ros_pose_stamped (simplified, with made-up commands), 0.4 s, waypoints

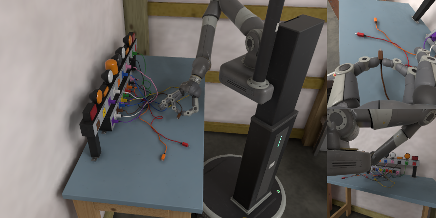R 202 362 919, -25 74 -62, 89 43 15, 6, tips 0 -17 159, 30 96 176, 0 11 160, -30 103 173. Base. Camera -620 1119 1778, 63 -50 -60, -62 -78 0
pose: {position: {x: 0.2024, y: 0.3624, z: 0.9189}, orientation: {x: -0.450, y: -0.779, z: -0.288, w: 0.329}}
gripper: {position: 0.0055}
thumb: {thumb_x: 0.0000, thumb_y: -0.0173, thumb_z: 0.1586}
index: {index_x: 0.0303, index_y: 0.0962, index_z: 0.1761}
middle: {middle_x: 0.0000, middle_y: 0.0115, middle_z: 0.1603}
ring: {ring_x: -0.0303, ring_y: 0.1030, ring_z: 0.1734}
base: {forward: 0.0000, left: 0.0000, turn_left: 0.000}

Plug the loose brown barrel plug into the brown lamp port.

pose: {position: {x: 0.2797, y: 0.4539, z: 0.9980}, orientation: {x: -0.579, y: -0.679, z: -0.318, w: 0.319}}
gripper: {position: 0.0000}
thumb: {thumb_x: 0.0000, thumb_y: -0.0071, thumb_z: 0.1526}
index: {index_x: 0.0303, index_y: 0.0960, index_z: 0.1762}
middle: {middle_x: 0.0000, middle_y: -0.0046, middle_z: 0.1509}
ring: {ring_x: -0.0303, ring_y: 0.1082, ring_z: 0.1698}
base: {forward: -0.0001, left: 0.0000, turn_left: 0.000}
